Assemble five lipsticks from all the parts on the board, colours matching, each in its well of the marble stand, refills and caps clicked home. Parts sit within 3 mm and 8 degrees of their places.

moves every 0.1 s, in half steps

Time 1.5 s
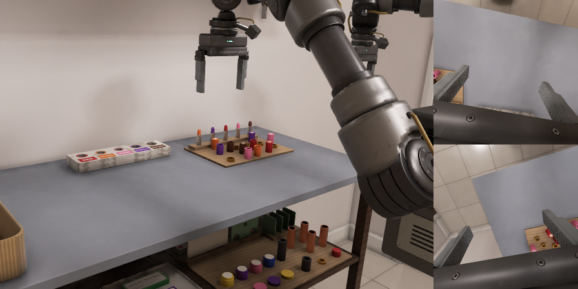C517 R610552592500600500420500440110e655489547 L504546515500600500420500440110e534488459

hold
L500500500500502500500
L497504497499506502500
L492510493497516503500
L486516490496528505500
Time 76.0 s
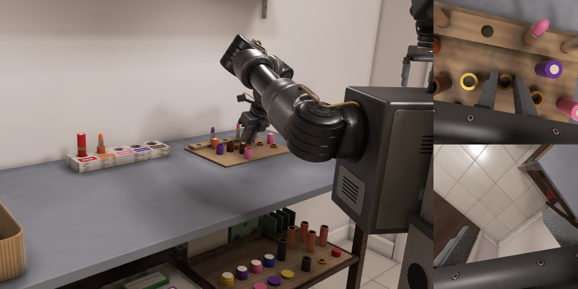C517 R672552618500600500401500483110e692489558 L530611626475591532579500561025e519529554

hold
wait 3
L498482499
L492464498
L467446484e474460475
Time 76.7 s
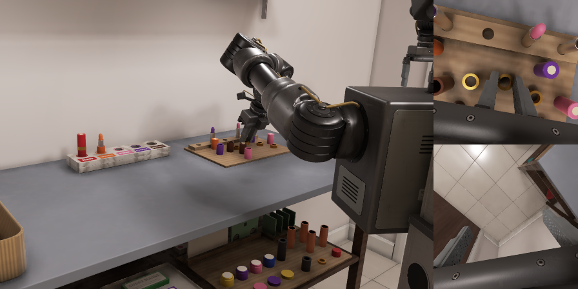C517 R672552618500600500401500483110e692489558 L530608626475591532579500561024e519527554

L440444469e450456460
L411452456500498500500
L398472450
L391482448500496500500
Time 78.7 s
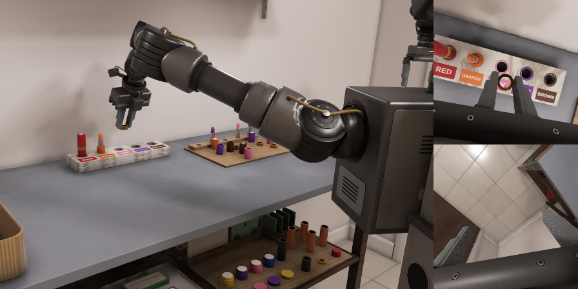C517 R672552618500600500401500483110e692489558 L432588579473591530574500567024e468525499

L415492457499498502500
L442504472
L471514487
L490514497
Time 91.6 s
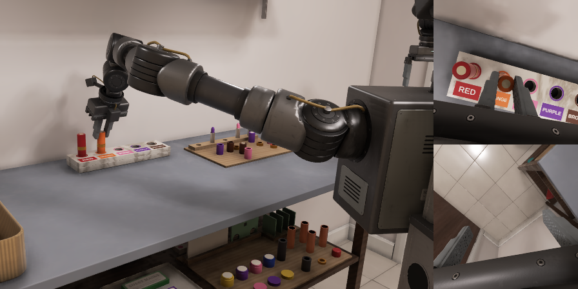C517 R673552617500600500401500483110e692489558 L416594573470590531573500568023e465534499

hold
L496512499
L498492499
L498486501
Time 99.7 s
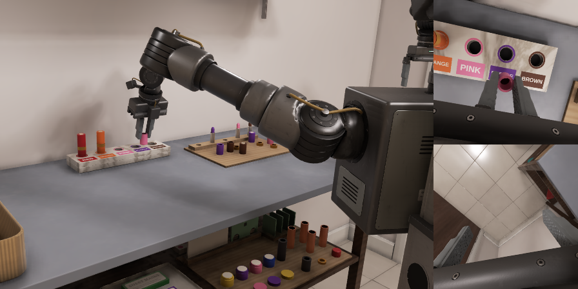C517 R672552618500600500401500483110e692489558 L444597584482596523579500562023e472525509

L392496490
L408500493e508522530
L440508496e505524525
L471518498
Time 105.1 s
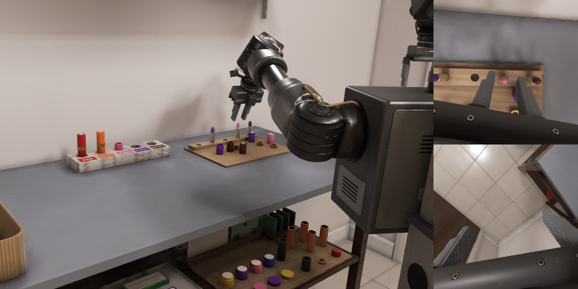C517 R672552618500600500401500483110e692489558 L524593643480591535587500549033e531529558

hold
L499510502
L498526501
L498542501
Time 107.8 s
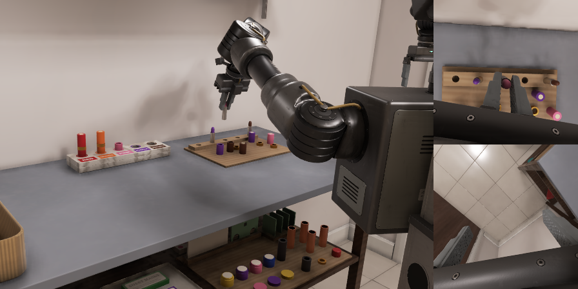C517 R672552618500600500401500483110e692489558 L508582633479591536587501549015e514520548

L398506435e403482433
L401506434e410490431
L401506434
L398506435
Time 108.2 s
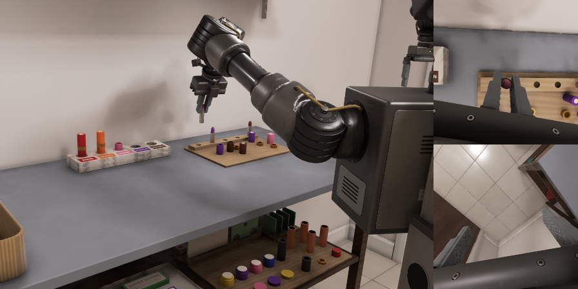C517 R672552618500600500401500483110e692489558 L488583620480591536588500548015e495518535

L397506435
L398506435498502499500
L400506436
L400506436
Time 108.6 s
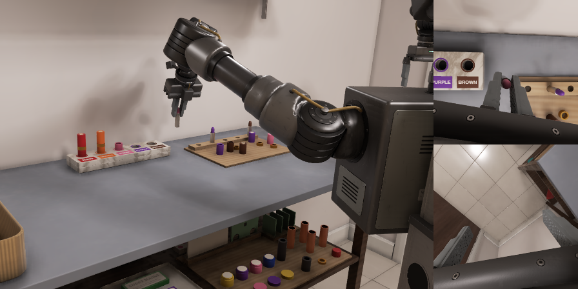C517 R672552618500600500401500483110e692489558 L471584609480591536588500548015e482520522

L400506436
L400506436
L398506435
L398506435
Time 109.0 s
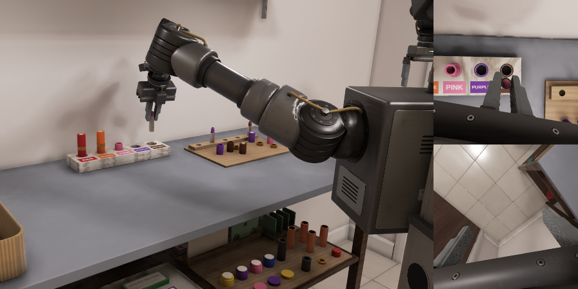C517 R672552618500600500401500483110e692489558 L451585597481592535588500547015e474523511

L400506436
L409508441
L425510452
L451514468
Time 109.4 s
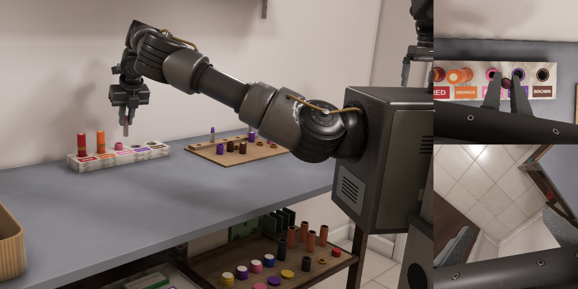C517 R672552618500600500401500483110e692489558 L431587584481592535588500547015e469527503

L476518484
L493514496
hold
L500500500502502501500
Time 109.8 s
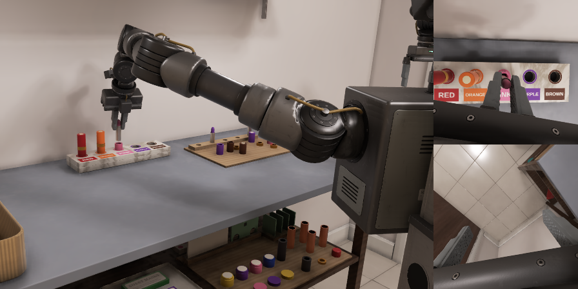C517 R672552618500600500401500483110e692489558 L428590582480592535588501547015e468528502

hold
hold
L502500501
hold
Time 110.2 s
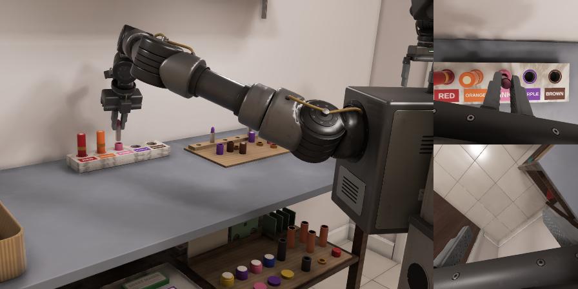C517 R672552618500600500401500483110e692489558 L428590581481591536588500547015e468529501

L501502502
L500504506
L500508508
L498508506
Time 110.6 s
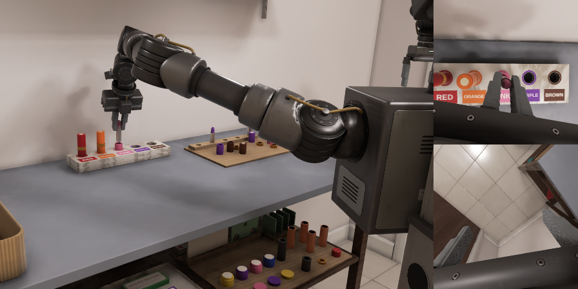C517 R672552618500600500401500483110e692489558 L428591583481591536588500547015e468529502

L499510502
L500514500
L501514498
hold
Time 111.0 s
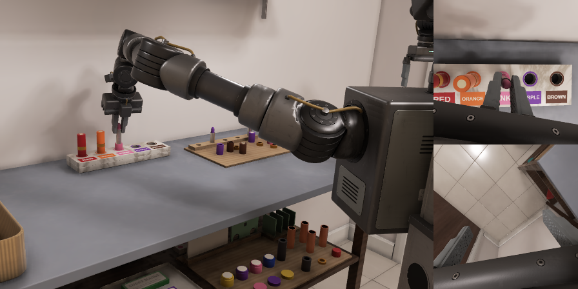C517 R672552618500600500401500483110e692489558 L428593583481591536588500547015e467530502

hold
hold
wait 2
L500510500
L500522500
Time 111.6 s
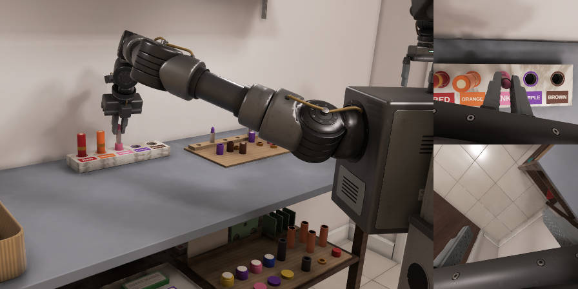C517 R672552618500600500401500483110e692489558 L428593583481591536588500547015e467531502

L498530499
L498530499
L500528500
L500524500
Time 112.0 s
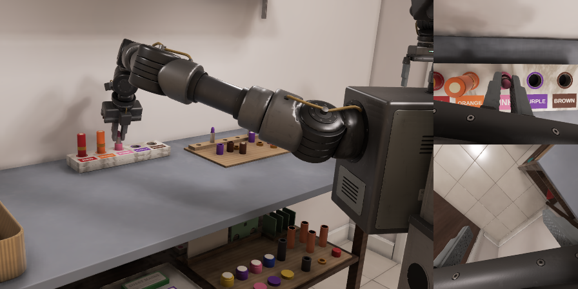C517 R672552618500600500401500483110e692489558 L428599583480591536588500547015e466533502

L500524500
L500528500
hold
hold
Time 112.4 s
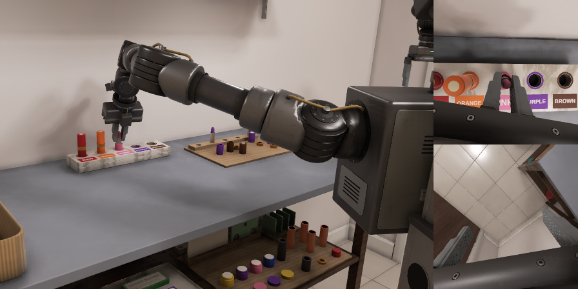C517 R673552617500600500401500483110e692489558 L428599583479590537588501547015e466534501

L498508499
L500492500
L500488500
hold
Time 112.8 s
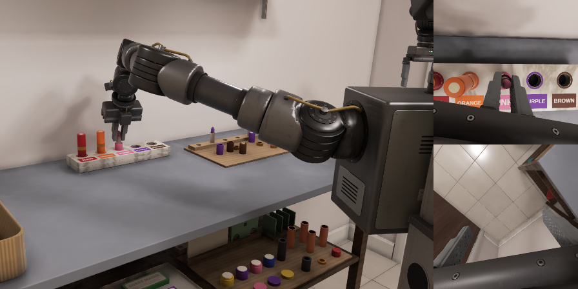C517 R672552618500600500401500483110e692489558 L428599583481591536588500547015e467533502

L502490499
hold
hold
L500506500
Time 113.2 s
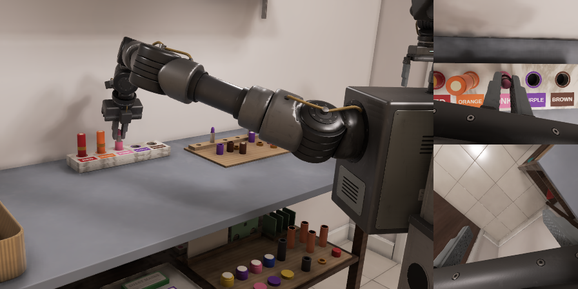C517 R672552618500600500401500483110e692489558 L428598583481591536588500547015e467533502

L500510500500500500523
L500510500
L500504500
hold
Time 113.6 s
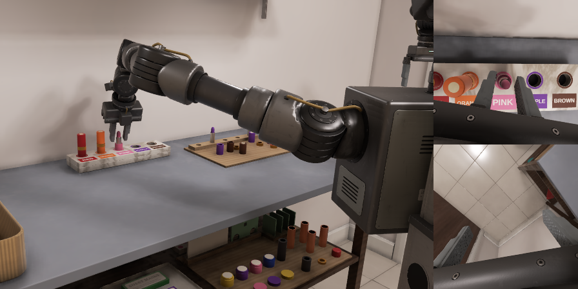C517 R672552618500600500401500483110e692489558 L428599583481591536588500547037e466534502

hold
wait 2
L500494500
L500482500
L504456501
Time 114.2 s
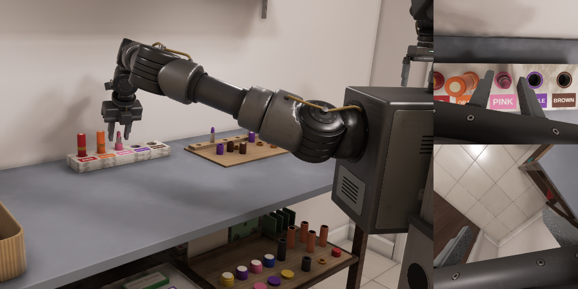C517 R672552618500600500401500483110e692489558 L428598583481591536588500547038e467533502

L511430504500502500500
L533412510498508499500
L557412519496516499500
L583442530496520499500
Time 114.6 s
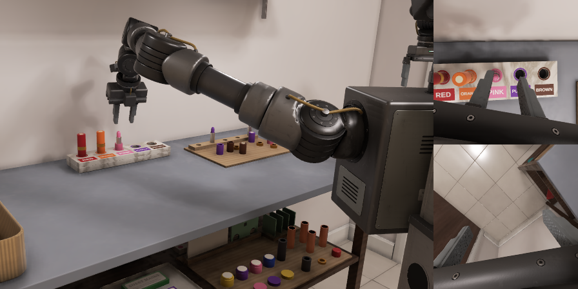C517 R672552618500600500401500483110e692489558 L433583585483592536591500542038e470525504

L602478535494522498500
L614508539494522498500
L615522541494522498500
L615526541496522499500
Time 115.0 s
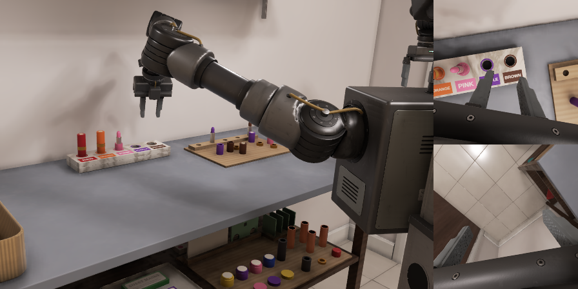C517 R672552618500600500401500483110e692489558 L454582592488593535596501529038e473523508

L615526539496522499500
L614526539496522499500
L615526539496522499500e528494544
L615526539496522499500
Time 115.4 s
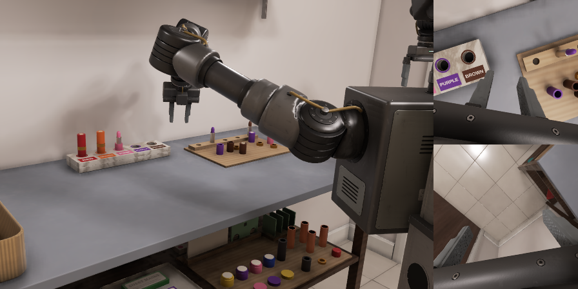C517 R672552618500600500401500483110e692489558 L476587600494594534599502514038e477523516

L615524539496524499500
L615526539494524498500
L613524541496522499500
L613526541496522499500
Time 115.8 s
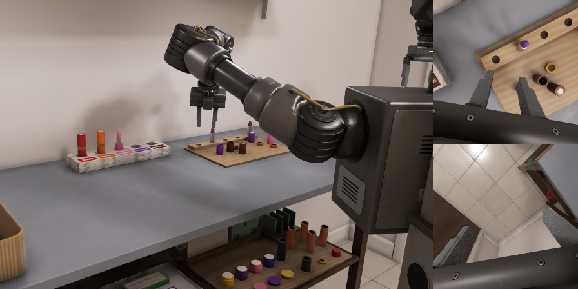C517 R672552618500600500401500483110e692489558 L498592608499595532600501499038e485523527

L614526539496522499500
L604524536497518497500
L589524531499512498500
L559526520
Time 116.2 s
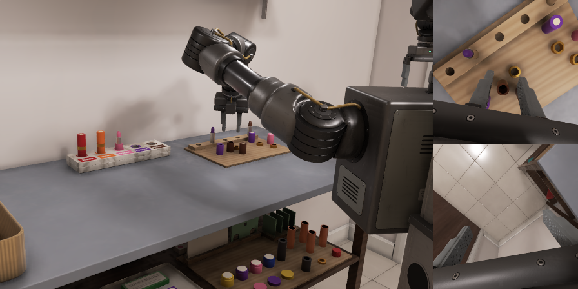C517 R672552618500600500401500483110e692489558 L517596615503596529599500487038e495525538

L529524509500502500500
L508516502
hold
hold
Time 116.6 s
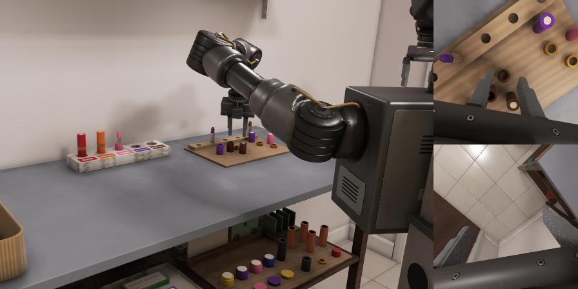C517 R672552618500600500401500483110e692489558 L522600617504596529599500486038e496527540

hold
L500512500
L500528500e501508504
L500544500
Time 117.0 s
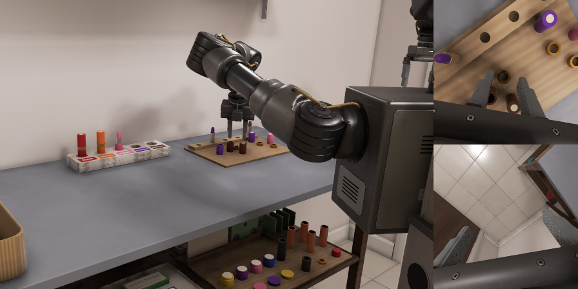C517 R672552618500600500401500483110e692489558 L522603617504596529599500486038e496527540

L500550500
L500544500
L500530500
L500514500
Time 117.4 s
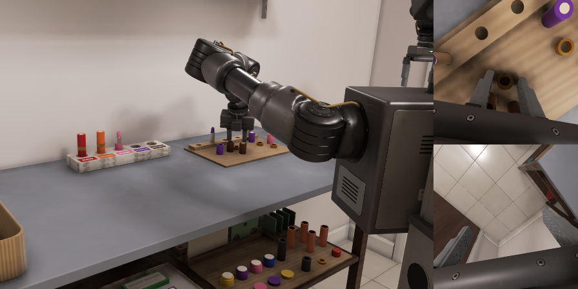C517 R672552618500600500401500483110e692489558 L522611617504596529599500486038e496532541

hold
hold
L500500500500500500462
hold
hold
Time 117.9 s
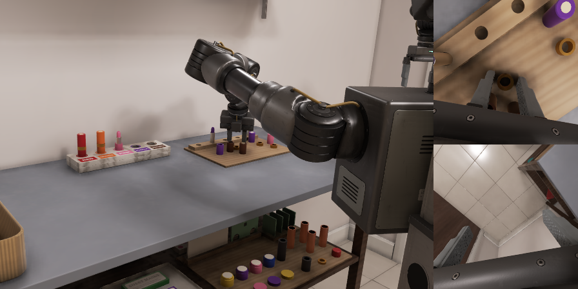C517 R672552618500600500401500483110e692489558 L522611617504596529599500486028e496532542

hold
hold
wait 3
L500484500
L499466498
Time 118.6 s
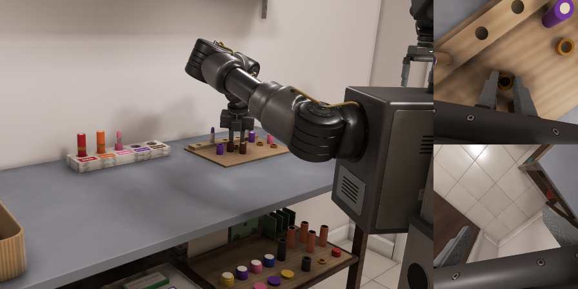C517 R672552618500600500401500483110e692489558 L522611617504596529599500486024e496532542

L487436494500496500500
L472416489500490500500
L447416482500484500500
L425430473500478500500
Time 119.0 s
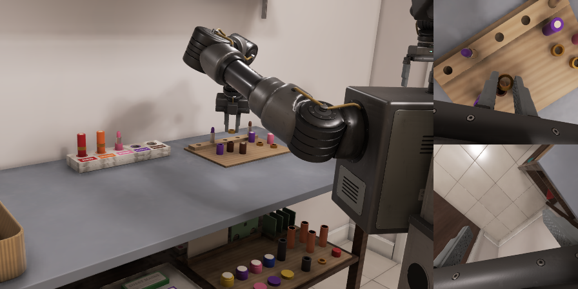C517 R672552618500600500401500483110e692489558 L515595614502595530600500493024e494524537

L404458464500474500500
L395476462500472500500
L389490460498472501500
L388492462498472501500e463496455
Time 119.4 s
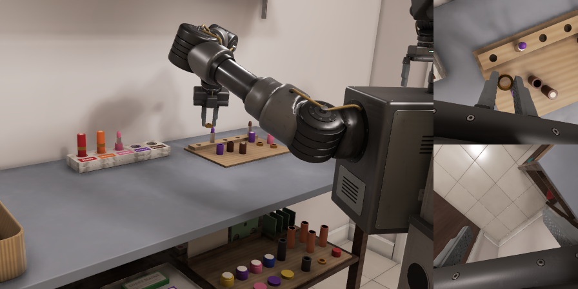C517 R672552618500600500401500483110e692489558 L495590607497596529599500512024e486523528

L392492463500472500500
L391490460500472500500
L391492460500474500500
L389492460499474502500
